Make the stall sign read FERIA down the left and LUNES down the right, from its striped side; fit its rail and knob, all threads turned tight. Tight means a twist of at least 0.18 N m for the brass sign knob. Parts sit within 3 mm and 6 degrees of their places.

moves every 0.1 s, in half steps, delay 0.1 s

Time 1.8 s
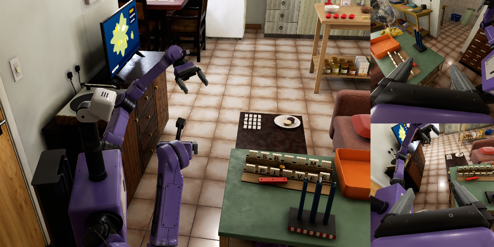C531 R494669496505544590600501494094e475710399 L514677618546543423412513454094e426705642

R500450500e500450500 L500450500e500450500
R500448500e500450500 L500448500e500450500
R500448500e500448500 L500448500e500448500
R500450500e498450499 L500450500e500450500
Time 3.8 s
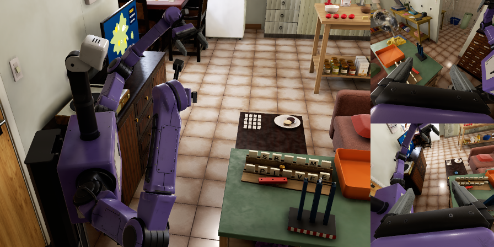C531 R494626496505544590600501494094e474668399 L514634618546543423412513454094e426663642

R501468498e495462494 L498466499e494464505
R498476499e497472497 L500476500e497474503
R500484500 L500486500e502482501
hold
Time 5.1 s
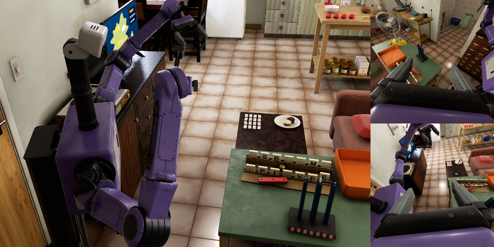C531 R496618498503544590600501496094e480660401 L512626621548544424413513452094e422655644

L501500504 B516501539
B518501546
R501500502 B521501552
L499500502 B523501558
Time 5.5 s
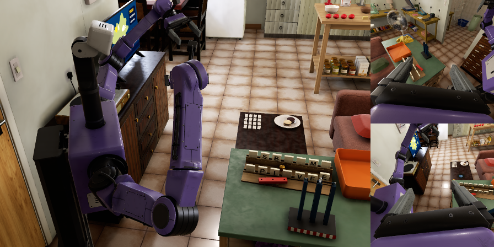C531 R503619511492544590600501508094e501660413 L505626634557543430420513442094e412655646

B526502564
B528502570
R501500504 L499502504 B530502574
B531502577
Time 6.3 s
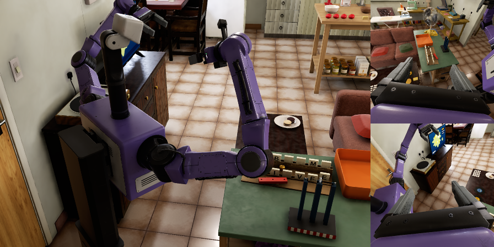C531 R518619561455544578587501550094e558660473 L467626673581543461452513413094e377655644

B535503584
B534503584
B533503583
B532503580
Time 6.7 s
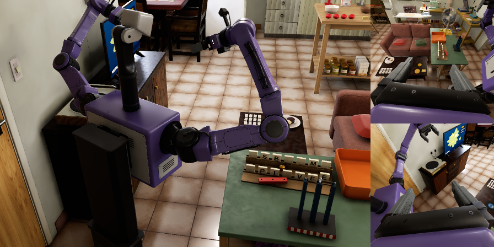C531 R517619591437544564572501570094e577660515 L439627688588543482475513404094e359655637

B531503577
B529503573
B528502568
B526502562
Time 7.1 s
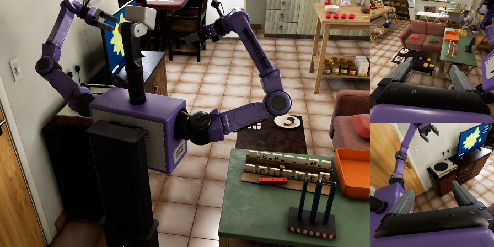C531 R509619614426544550556501583094e584660547 L414626693590543501495513401094e348655629

B523502557
B520502552
B518502544
L501498498 B515501537
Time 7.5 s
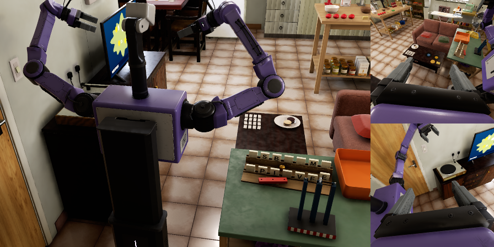C531 R500619633418544537541501591094e585660579 L392627694589543516512513402094e338655620

B512501530
R503500497 B509501523
B506501516
L503498497
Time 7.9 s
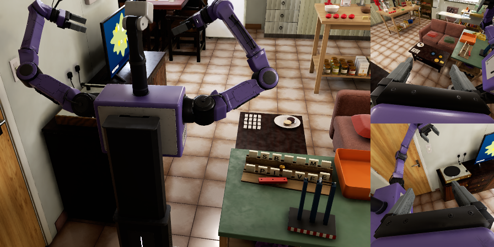C531 R493619643415544529532501595094e583660598 L381627694587543525521513403094e334655614

L503498497
hold
hold
R502500501
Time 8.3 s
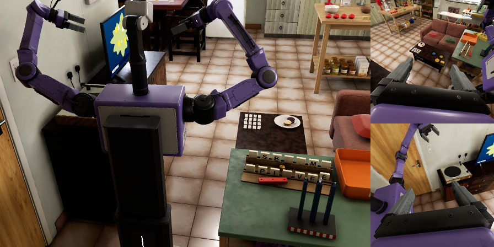C531 R493619643415544528532501595094e583660598 L380626693587543525522513403094e334655614

hold
hold
hold
hold
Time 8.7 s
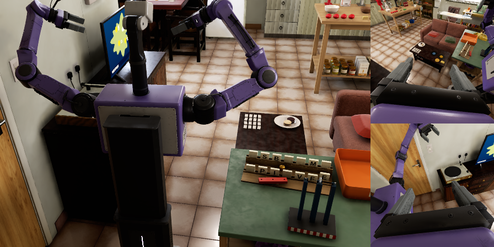C531 R493619643415544528532501595094e583660598 L380626693587543525522513403094e333655614

hold
hold
R513514498496506499460 B500500500
R529532494491512495460
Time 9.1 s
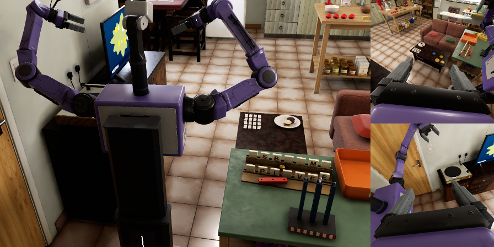C531 R493619643415544529532501595092e583661598 L380626693587543525522513403094e333655614

R552556489484520491460
R569572486478524489466
R581586483474530488500
R587592483473532486500
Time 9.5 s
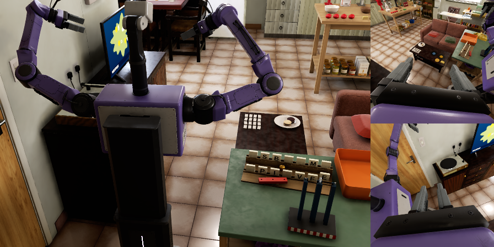C531 R505631641423553535546510588027e588666585 L380626693587543525522513403094e333655614

R587596483473534486500
R587596483473534486500
R587596481473534486500
R588594479471532485500
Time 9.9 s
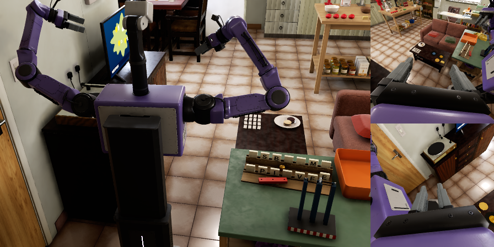C531 R521649638436565541565519573027e591673567 L380626693587543525522513403094e333655614

R590594479471532485500
R590594479471534485500
R588594479474534484500
R588594479474534484500
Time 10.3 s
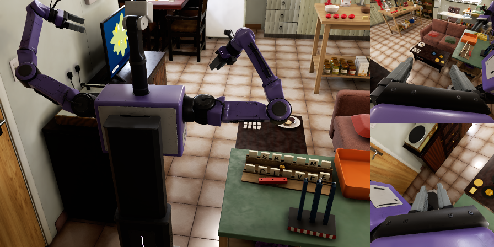C531 R537667634451577540581524554027e589678552 L380626693587543525522513403094e333655614

R588594479471534485500
R589594477471534485500
R589594477471534485500
R589594477473534486500
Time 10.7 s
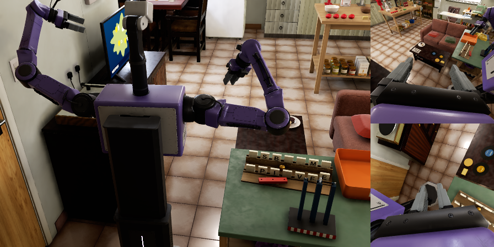C531 R554684630467588534592523530027e585681541 L380626693587543525522513403094e333655614

R589592475473534486500
R589592475473534486500
R587592474472534483500
R587592474472532483500
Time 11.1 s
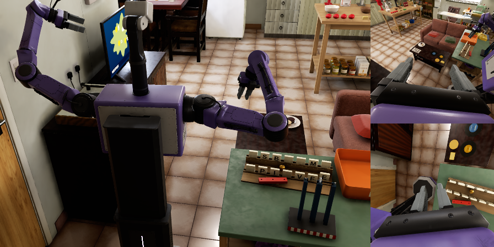C531 R570701625481595524598518506027e582681535 L380626693587543525522513403094e333655614

R587590474473534486500e493486488
R589590475473534486500
R585586476475532486500
R578580478477530487500
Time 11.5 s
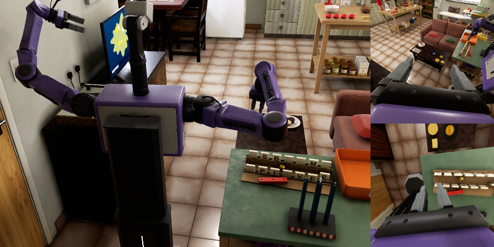C531 R584716621492599511598510485027e581679533 L380626693587543525522513403094e333655614

R562564481481524488500
R545546489486518492500
R525524495
R509508498497504497500
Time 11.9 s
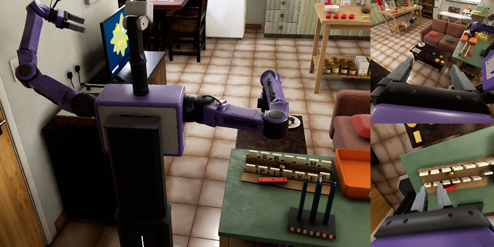C531 R595727618499600500596501471027e582678535 L380626693586543525522513403094e333655614

hold
hold
hold
R516508496502508501500
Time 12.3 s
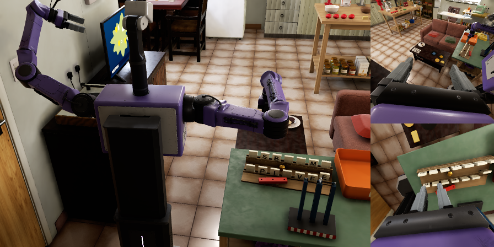C531 R596728618500600500595500470027e582678535 L380626693587543525522513403094e333655614

R533516489502520501500
R558526480500538500500
R579534474500550500500
R596542466500560500500
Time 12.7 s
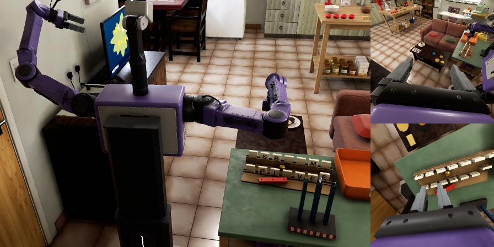C531 R605732615500600500587500451027e582679534 L380626693587543525522513403094e333655614

R603546464500564500500
R605546463501566498500
R607546464501568498500
R607546464501568498500
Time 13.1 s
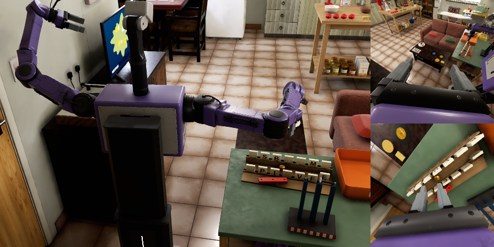C531 R624740609499600500560501420027e583679536 L380626693587543525522513403094e333655614

R608548462501568498500
R606548461501568498500
R605548463501568498500
R607548464501568498500
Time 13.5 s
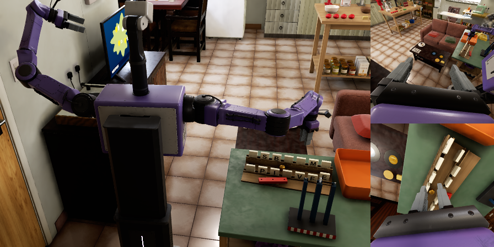C531 R643749602499600501521501402027e586680543 L380626693587543525522513403094e333655614

R605550465500566500500
R593558470500562500500
R577564475499554498500
R555560483499540496500
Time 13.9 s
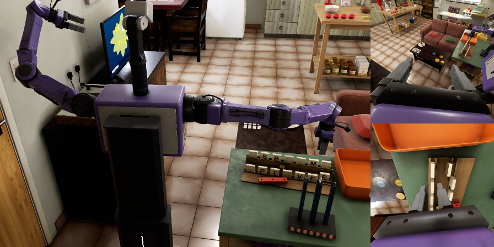C531 R661760596498600501481500402027e590682558 L380626693586543525522513403094e333655614

R534546492499526496500
R516526496
hold
R502502501
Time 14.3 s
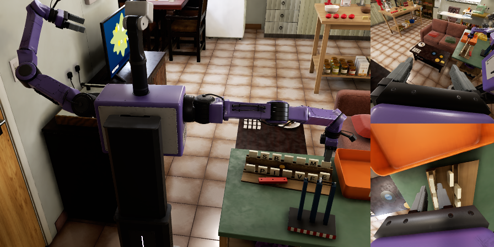C531 R665766595500600500470500405027e591684566 L380626693586543525522513403094e333655614

R499500502500500500500
hold
R500504500
R500516500500502500500
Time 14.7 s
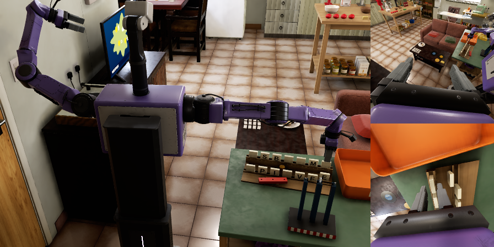C531 R665766595500600500470500405027e591684566 L380626693586543525522513403094e333655614

R499528498
R500536500
R500536500
R501526502
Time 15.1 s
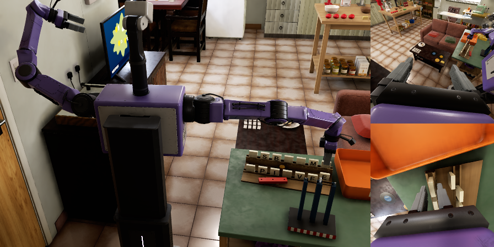C531 R665772595500600500469500405027e591686570 L380626693586543525522513403094e333655614

R500512500500500500473
hold
hold
hold
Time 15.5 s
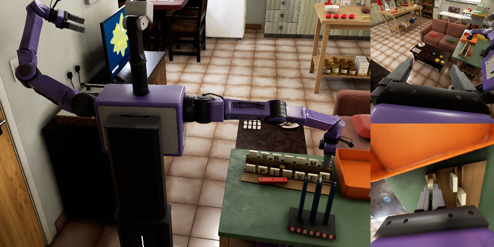C531 R665774595500600500469500405010e591687572 L380626693587543525522513403094e333655614

hold
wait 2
Re503494505
hold
Re502490513
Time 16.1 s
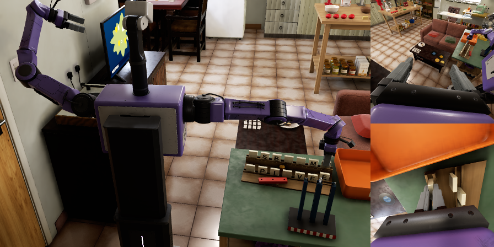C531 R665774595500600500469500405010e591686572 L380626693587543525522513403094e333655614

hold
Re501488517
hold
Re500490521
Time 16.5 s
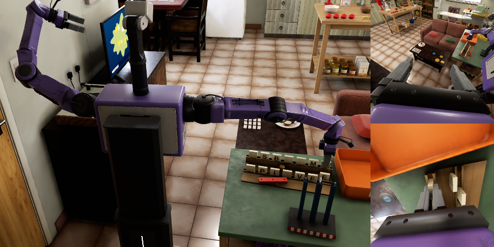C531 R665774595500600500469500405010e591684575 L380626693587543525522513403094e333655614

Re499492523
Re500492529
hold
Re496494526
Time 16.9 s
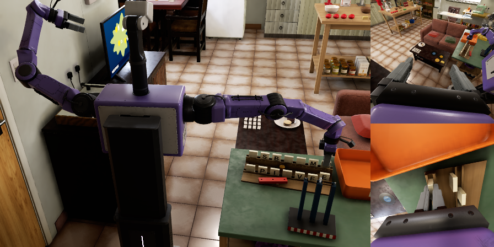C531 R665774595500600500469500405010e591683579 L380626693586543525522513403094e333655614

hold
Re495498530
Re495504530
R500496500
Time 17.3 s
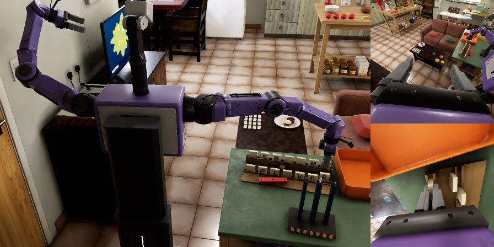C531 R665774595500600500469500405010e590683584 L380626693586543525522513403094e333655614

R500482500e499486518
R498462499
R495434494500508500500
R488416484500522500500
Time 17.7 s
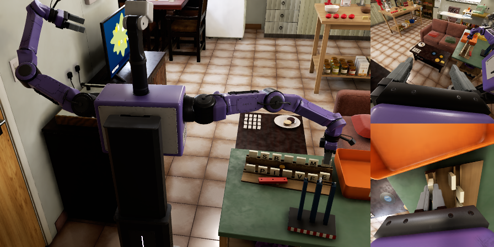C531 R665770595500600500469500405010e589680586 L380626693586543525522513403094e333655614

R473416458499550502500
R458424431499578502500
R449432413499598502500e471404514
R446438408498608501500
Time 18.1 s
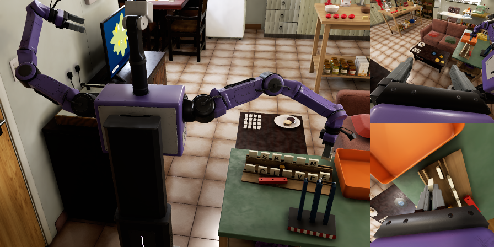C531 R659753585500600501432501426010e586657587 L380626693587543525522513403094e333655614

R446440408498610501500
R446442410499610502500
R444444410499610502500
R444444410499610504500
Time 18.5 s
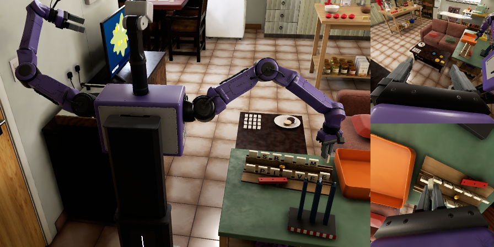C531 R649742568501600501401501487010e580645589 L380626693587543525522513403094e333655614

R444444410499610504500e476472516
R446442410499610502500e480478517
R445444412499610502500e482480511
R445442412499608502500e485480500
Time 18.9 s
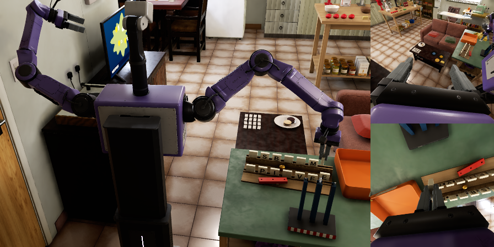C531 R640732551501600501416500554010e575639591 L380626693586543525522513403094e333655614

R444444410499608502500e489482495
R446442410499608502500e492484491
R446446410499608502500e496488486
R446450410499606502500e501494484
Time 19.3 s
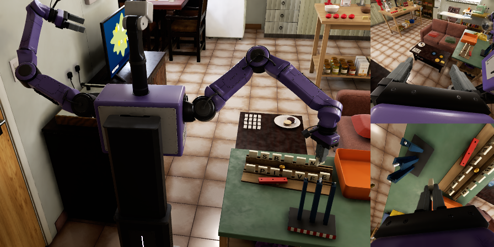C531 R630721534500600500470500596010e574636589 L380626693587543525522513403094e333655614

R446470410499596502500
R450490416500580500500
R460508433500556500500
R472514454500536500500
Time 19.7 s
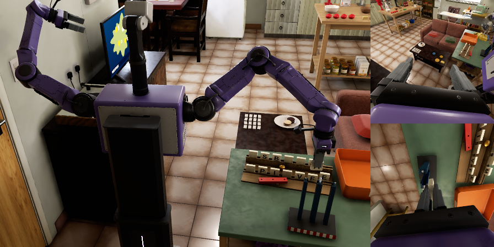C531 R620718519500600501523499597010e575636584 L380626693587543525522513403094e333655614

R486510477498518501500
hold
hold
hold
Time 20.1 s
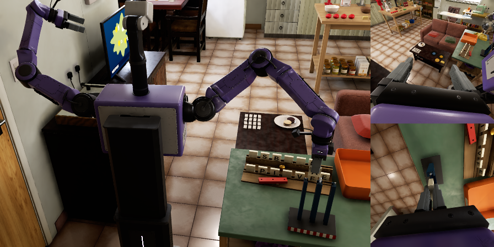C531 R619719516500600500531500595010e576637583 L380626693586543525522513403094e333655614

hold
R499510498502500499505
R499520498
R498536499
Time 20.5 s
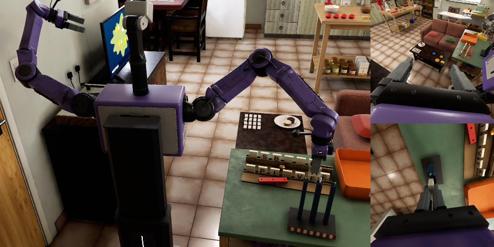C531 R618720516500600501531499595010e576637583 L380626693587543525522513403094e333655614

R500546500
R500560500e518526497
R500568500
R500576500
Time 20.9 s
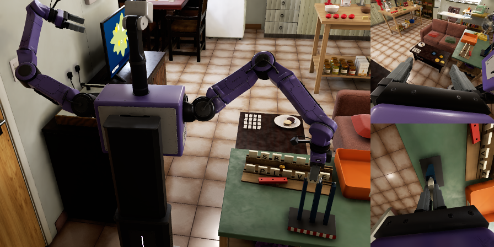C531 R618731516500600501531499595010e579641582 L380626693587543525522513403094e333655614

R500580500
R500572500
R500558500
R500534500
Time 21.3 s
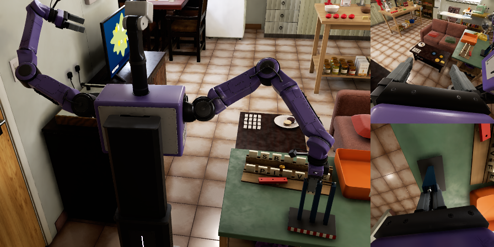C531 R618744516500600501531499595010e583646579 L380626693587543525522513403094e333655614

hold
R500502500
hold
hold
R500500500500500500514
